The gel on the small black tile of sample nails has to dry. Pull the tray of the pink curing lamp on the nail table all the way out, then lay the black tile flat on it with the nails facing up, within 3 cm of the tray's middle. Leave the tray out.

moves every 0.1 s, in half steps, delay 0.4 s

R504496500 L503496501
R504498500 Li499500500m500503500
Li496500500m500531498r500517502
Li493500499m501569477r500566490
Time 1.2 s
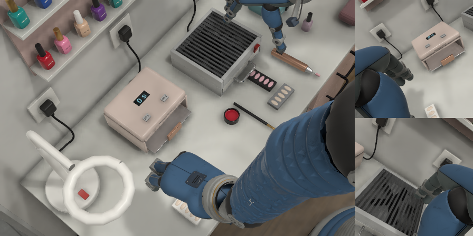C562 R539762458500600500422500563154t526483696i537667699m507668700r478668694e626605420 L494757333500600500578500437154t526517696i537333699m507332700r478331694e541586289

Li492500499m503585440r502593454
Li494500499m503560433r504578417
Lm503525453r504535427
Lm501506482
Lm500502490
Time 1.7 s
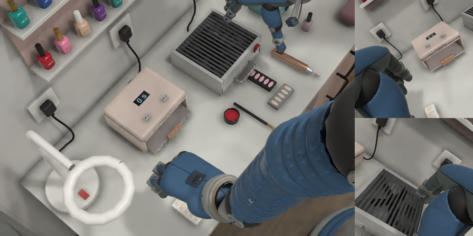C562 R539762458500600500422500563154t526483696i537667699m507668700r478668694e626605419 L494757333500600500578500437122t526517696i530333698m508405673r478401680e541586289

Lm500500493
R508498507 L504498503499504503500t500494502i499515503
R519498520 L503504514499510507500t500488502i499520503
R535498538 L503510528498520514500i500517501
R557498563 L503518541499530521500t500488500i500511500
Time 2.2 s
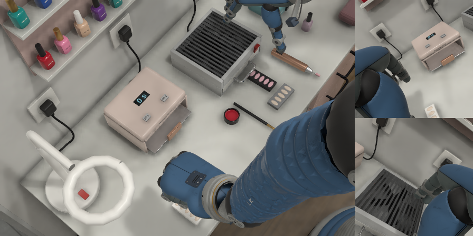C562 R539762458500600500422500563154t526483696i537667699m507668700r478668694e626605419 L494757333500600500578500437110t526518696i527334697m510430621r482436607e541586289

R571498583 L500522549499536525500t500490500i500510500
R580498596 L502524553497540526500t500490500i500512500
R576498589 L499526552498540528500t500489500i500511500
R564498573 L500526549500540527500t500490500i500511500
R545498549 L500528549500538527500t500490500i500505500
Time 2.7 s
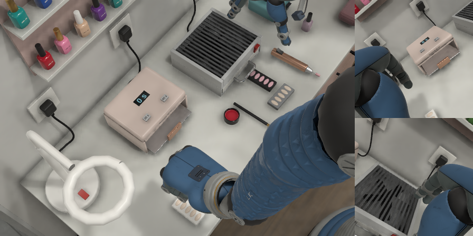C562 R546762467500600501422500563154t526483696i537667699m507668700r478668694e633605428 L493760339490600500567506426080t527500698i526358700m511430620r482436607e540590296

R525496528 L498526548499538525500t500490500i500504500
R512496510 L498526548499540525500t500491500
L497528547499540525500t500501500i500503500r500500499
L499528547500540527500t500494499i501511499m500500497r500499496
L498528548500538527500t500497500i500500499m500501500r500500499
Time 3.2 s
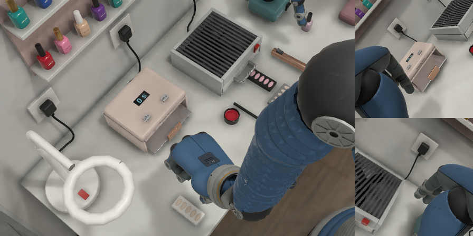C562 R558762481500600500422500563154t526483696i537667699m507668700r478668694e645605442 L491766350471596504540516410058t527485698i526372700m511430620r482436607e538600307

L498528548500540527500t500495500i500497500m500500501r500500501
L498528548499540525500m500500502
L497528547497540526500
L497526547498538528500
R504498498 L496528545498538528500
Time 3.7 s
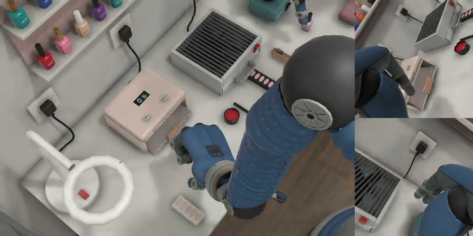C562 R558762482500600500422500563154t526483696i537667699m507668700r478668694e645605441 L490772361456589514508519402049t527478698i527375699m511430619r482435606e537611317

L496528545500538527500
L495528547499540525500
L494528546499540525500
L494528546497540526500
L494528546500540527500
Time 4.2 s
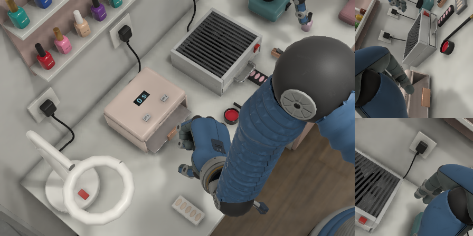C562 R558762482500600500422500563154t526483696i537667699m507668700r478668694e645605441 L488778372445579527476516404049t527477698i527374700m511430620r482435606e537623325

L493526544499538525500
L494522537500532522500
L497516529500524518500
L499508516499514512500
hold
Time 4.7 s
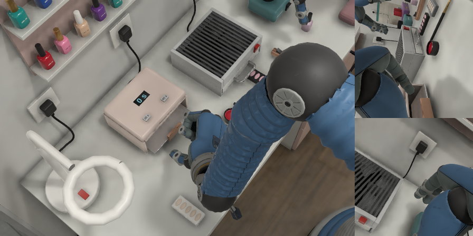C562 R558762482500600500422500563154t526483696i537667699m507668700r478668694e645605441 L486784384442569543447508416049t527477698i527374700m511430620r482435606e537634331

hold
hold
hold
hold
R503496496 L501496497
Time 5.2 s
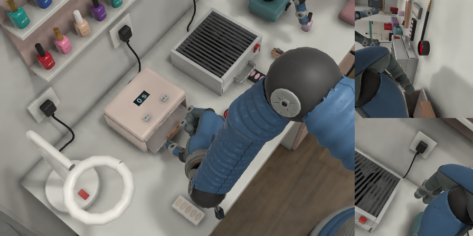C562 R558762482500600500422500563154t526483696i537667699m507668700r478668694e645605441 L485786388441564549437502422049t527477698i527374700m511430620r482435606e538639333

R503494496 L501494497
hold
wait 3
L494508505t500498500i500502500
L486520512
L479532520
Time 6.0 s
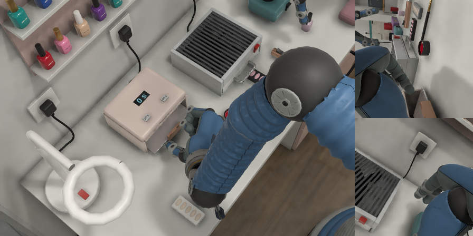C562 R558761482500600500422500563154t526483696i537667699m507668700r478668694e645604441 L485786388441564549437502422049t527477698i527374700m511430620r482435606e538638333

L473538522
L477532521
L483524515
L491510509
hold
hold
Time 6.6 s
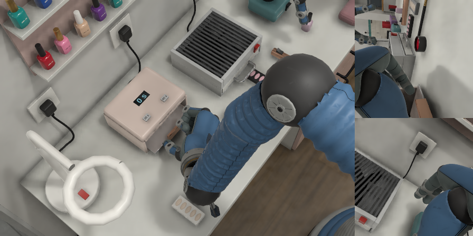C562 R558762482500600500422500563154t526483696i537667699m507668700r478668694e645604441 L481791391442565549437502422047t527475698i527375700m511430620r482435606e536646333

L501496497
hold
L501498497
Lt500491500i500508500
Lt500488500i500512500
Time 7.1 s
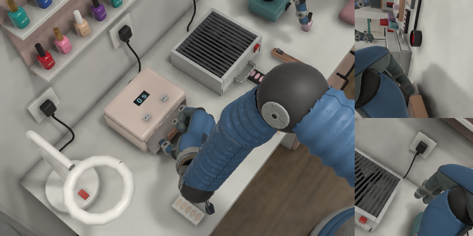C562 R558761482500600500422500563154t526483696i537667699m507668700r478668694e645604441 L479794393441564549437502422047t527475698i527375700m511430620r482435606e535648333

Lt500489500i501512500
Lt500498499i500502499m500500499r500500499
Lt500496499i500504499m500500496r500500496
Lt500492498i500508498m500501495r500500495
L510496493m500501495r500500495
L524496481t501491499i501510499m500500495r500500495
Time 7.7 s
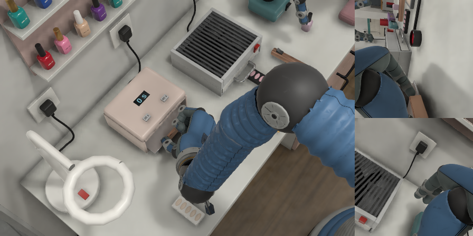C562 R558762482500600500422500563154t526483696i537667699m507668700r478668694e645604441 L479794393441564549437502422034t527466698i527383700m511430620r482435606e535648333

L543496465m500500495r500500495
L561496451m500500495r500499496
L571496442m500500495r500499496
L577496439m500500495r500499496
L573496441m500500495r500499496
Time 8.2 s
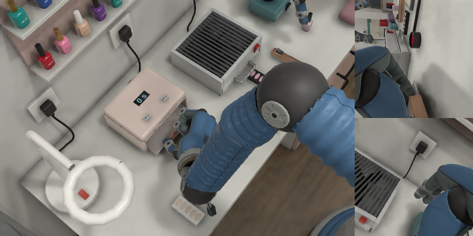C562 R558762482500600500422500563154t526483696i537667699m507668700r478668694e645604441 L482794391441564549437502422032t527465698i527384700m511430611r482435598e536647333

L569498445
L557498453m500499497r499498498
L545498464
L529498477m500498498r500498498
hold
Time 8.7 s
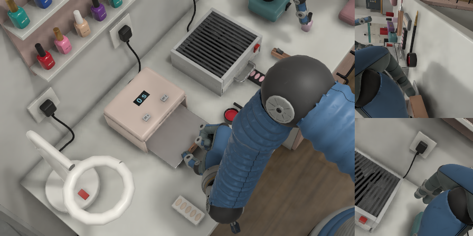C562 R558761482500600500422500563154t526483696i537667699m507668700r478668694e645604441 L497794379441564549437502422032t527465698i527385700m511430604r482433592e537644334

hold
hold
L503496496
hold
Lt500493499i501506499
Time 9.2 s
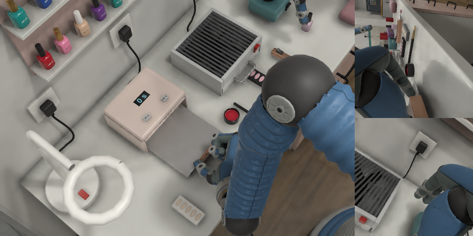C562 R558762482500600500422500563154t526483696i537667699m507668700r478668694e645604441 L503794374441564549437502422033t527466698i527385700m511428601r482431590e537644334

Lt500498500i500502500
L504494496t500501500i500499500
Lt500502500i500498500
L504492496t500503500i500497500
L508480494t500504500i500496500
L514464493t500508500i500493500m500502508r500503507
L528450506m500501509r500505510
L542446530m500500509r500504511
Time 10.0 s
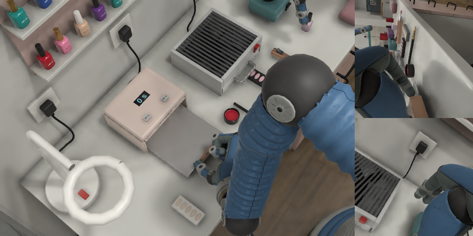C562 R558761482500600500422500563154t526483696i537667699m507668700r478668694e645604441 L503794374441564549437502422037t526468698i527382700m511428601r482431590e537644334

L558462565m500500510r500501509
L568480591m500500509r500500506e530474519
L572496607r500499504e521486514
L574498611m500500503r500500502e501492497
R501496497 L574498611502502499500e507498505
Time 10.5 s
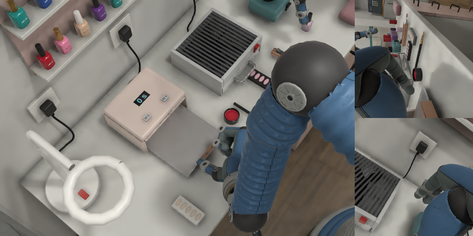C562 R558761482500600500422500563154t526483696i537667699m507668700r478668694e645604441 L509785377441564549437503422047t526476698i527375700m511429613r482436602e542635336

L575496612e497506499
L575494612e504510507
L575496612e495518503
L575496612e503522510
L575496612e494532505
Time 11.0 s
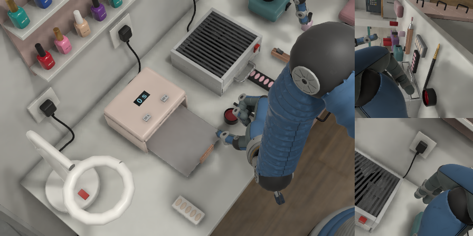C562 R558762482500600500422500563154t526483696i537667699m507668700r478668694e645605441 L524786400440564548438501422048t526476698i527375700m511430620r482436606e547632339

L574496611e492540506
L571496605504504498500e489542505
L560496588e496538509
L545494567e494534505
L526494538e488528499
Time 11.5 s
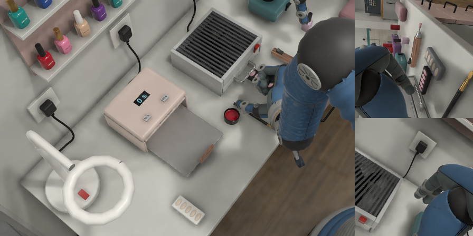C562 R558762482500600500422500563154t526483696i537667699m507668700r478668694e645604441 L540786425440564548438501422048t526476698i527375700m511430620r482436606e549635342

L513496516
hold
hold
L499510498t500494500i500504500
L499522498502498499500t500493500i500505500
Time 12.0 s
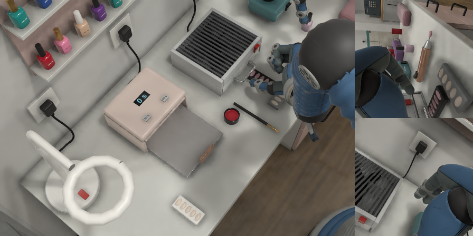C562 R558762482500600500422500563154t526483696i537667699m507668700r478668694e645604441 L549786438441564549437501422048t526476698i527375700m511430620r482436606e551639344

L498538496i500505500
L498546496t500498500i500502500
L496544497500498500500t500495499i500505499m500500498r500500498e491558505
L501542497t500498500i500502500m499500500r500499500e479562495
L501532497m500500501r500500501e470554484
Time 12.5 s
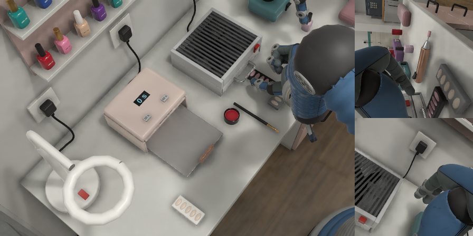C562 R558761482500600500422500563154t526483696i537667699m507668700r478668694e645604441 L549789438441564549437502422041t526471698i527379700m511430620r482436606e549641344

L503524496t500501500m500500501e468546480
L500512496t500501500e478536487
Le487520491
hold
Lt502500500
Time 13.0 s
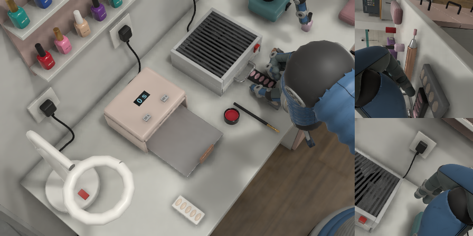C562 R558762482500600500422500563154t526483696i537667699m507668700r478668694e645604441 L548799438440564548438502421036t526467698i527381700m511430620r482436607e546652344

hold
Lt503500500
Lt502490500i500509500
Lt502487500i501512500
Lt502487500i501513500
hold
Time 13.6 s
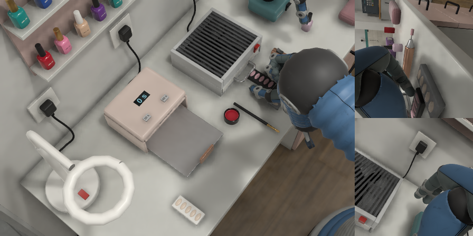C562 R558762482500600500422500563154t526483696i537667699m507668700r478668694e645604441 L548799438440564548438502422037t525468698i527381700m511430619r482436607e545653343

Li501505499m500500499r500500499
Lt502493499i501508498m500500495r500500495
Lt502490497i501511497m500501495
Lm500501495r500500495
L502500495t502489498i501510498m500500495r500500495
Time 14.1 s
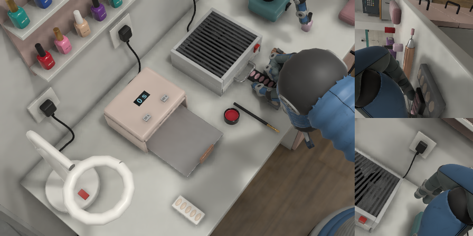C562 R558762482500600500422500563154t526483696i537667699m507668700r478668694e645604441 L548799438441564549438502422019t525456698i528393700m511430619r482436607e545654343

L507498492t502490498m500500495
L510496488m500500495r500499495
L515496486m500500495r500499496
L513494487m500500495r500499496
L511490490t502494499i501507499m500500495r500499496
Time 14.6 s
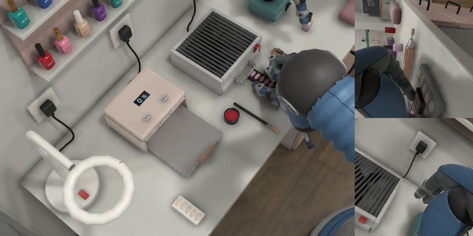C562 R558762482500600500422500563154t526483696i537667699m507668700r478668694e645604441 L548799438441564549438502422017t525455697i528394700m511430611r482435598e544654343

L507484492t501496499i501505499m500499497r500498497
L504476496m500498499
L501466497r500499501
L501454497m500499502
L498440492
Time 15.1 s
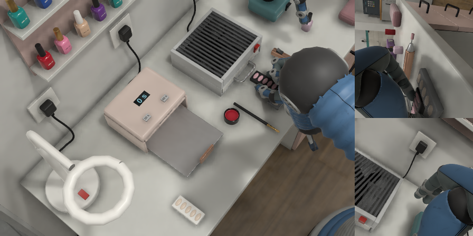C562 R558762482500600500422500563154t526483696i537667699m507668700r478668694e645604441 L551798436441564549438502422017t527455698i528394700m511430603r482433592e545652343

L492424484
L474426466t500494499
L450442445t500493499i501507499m500500498r500499499e455454447
L430466423t500492498i501508498r500499498
L415486411t500491498i501509498m500500497
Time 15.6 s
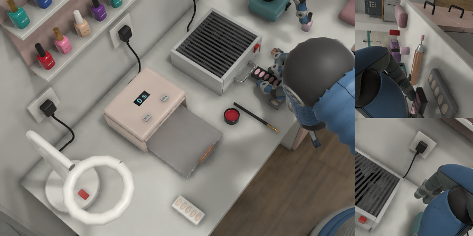C562 R558762482500600500422500563154t526483696i537667699m507668700r478668694e645604440 L551790436441564549438502422019t526456698i528394700m511428605r482432593e546646342

L409496405t500490498i501510498
L407500404i501510498e428506415
L405500409t501490498
L402504413r500500499
L398506417
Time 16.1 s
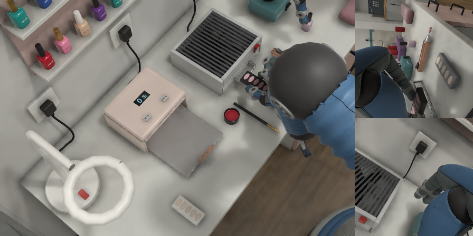C562 R558762482500600500422500563154t526483696i537667699m507668700r478668694e645604441 L537781421441564549438503422018t526455697i528395700m511428602r482431591e535634328

L391508423500500500500
L389510426e446522411
L387514432e450528413
L385514437e456534421
L387514441e463530427
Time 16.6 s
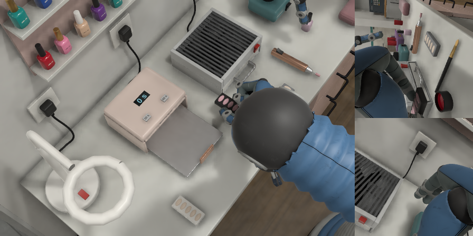C562 R558761482500600500422500563154t526483696i537667699m507668700r478668694e645605441 L516782404441564550437503422018t526455698i528395700m511428601r482431590e522635310

L401510447e471532443
L422508456e479528459
L450504472e487520475
L475500486
hold
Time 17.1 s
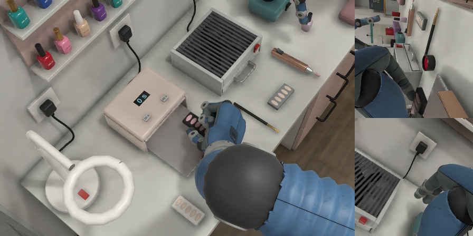C562 R558761482500600500422500563154t526483696i537667699m507668700r478668694e645605441 L492785391442564550437503422018t526455698i528395700m511428601r482431590e512639292

L502496499499498503500t500493499i501507499m500499499
Lt500496499i500504499m500499500
Lm500500502r500500502
L502498499i501505499m500501503
L502510499m500501503r500501503
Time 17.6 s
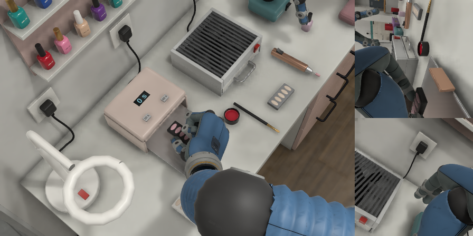C562 R558761482500600500422500563154t526483696i537667699m507668700r478668694e645604441 L486786387442564550437503422018t526455698i528395700m511428601r482431590e511641288

L502524499
L503536501
L504540500
L505534497
L507524496t500494499i500506498
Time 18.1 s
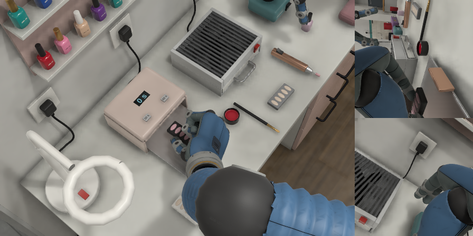C562 R558761482500600500422500563154t526483696i537667699m507668700r478668694e645604441 L485788387441564549438502422019t526456698i528394700m511429604r482432593e511642289

L506512495t501493499i501507498m500500499r500499499
Lt501494499i501506499r500499498
Lt501495499i501504499r500500499
Lm500500501r500501501
hold
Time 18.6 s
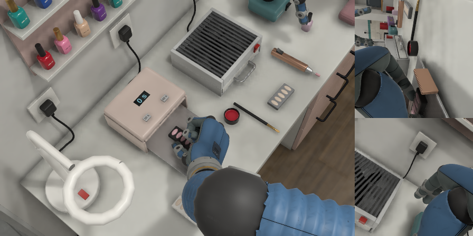C562 R558761482500600500422500563154t526483696i537667699m507668700r478668694e645604441 L486795387441564549438503422018t525456698i528395700m511429604r482432593e510648291

Li500505499
Lt500498500i500503500
Lt500501500i500501500m500500499r500500499
L504496498t500502500i500499500
Lt500503500i500497500
L504486498t501503500i500496500
L505470497t501508500i499491500m500500503r500501504
L511442495t501509500i499491500m500501509r500502508
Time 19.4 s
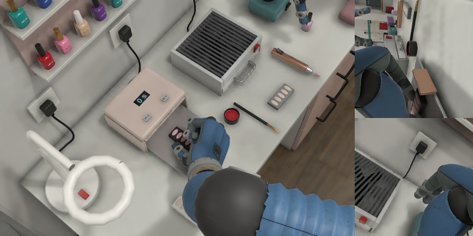C562 R558761482500600500422500563154t526483696i537667699m507668700r478668694e645604441 L486795387441564549438503422020t525457698i528394700m511429604r482433592e510648291

L519416488m499500510r500501509e505436475
L531402478m499500509r500501508e508420467
L546398463t501501500m500500504r500501506
L561404451m500500504r500501504
L571410446m500500503
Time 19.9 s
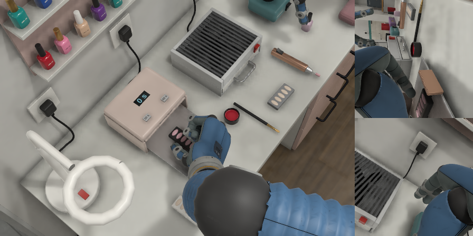C562 R558761482500600500422500563154t526483696i537667699m507668700r478668694e645604441 L487788386441564549437503422035t526467698i527383700m511430612r482434600e511641289

L568424448m500500503r500500501
L557440458m500500502
L538460469
L521478485
hold
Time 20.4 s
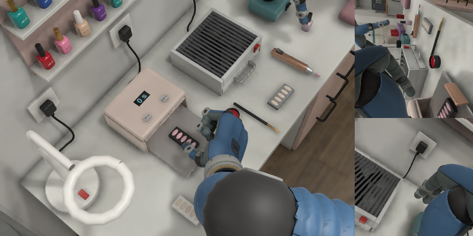C562 R558761482500600500422500563154t526483696i537667699m507668700r478668694e645604441 L499769376441564549438503422036t527468698i527382700m511430618r482435606e514622280

hold
hold
hold
hold
hold
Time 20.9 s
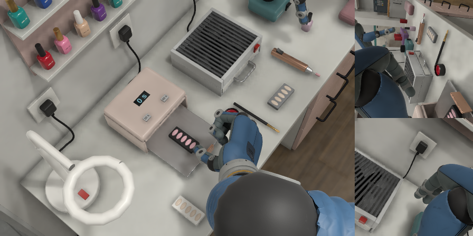C562 R558761482500600500422500563154t526483696i537667699m507668700r478668694e645605441 L503764373441564549438503422036t527468698i527382700m511430619r482435606e516617278

hold
L504498500
hold
hold
hold
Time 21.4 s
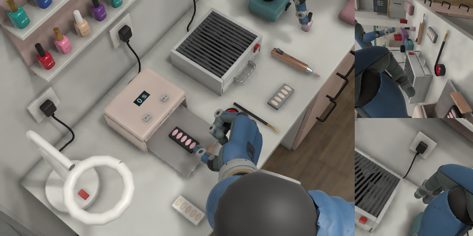C562 R558761482500600500422500563154t526483696i537667699m507668700r478668694e645604441 L504764372441564549438503422036t527468698i527382700m511430619r482435606e516617277

hold
hold
hold
hold
hold
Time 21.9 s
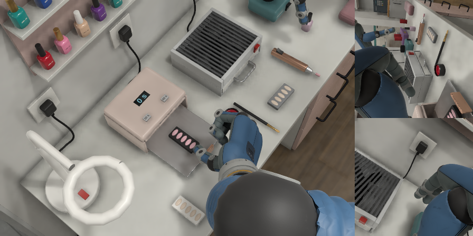C562 R558761482500600500422500563154t526483696i537667699m507668700r478668694e645605441 L504764373441564549438503422036t527468698i527382700m511430619r482435606e516617278

done
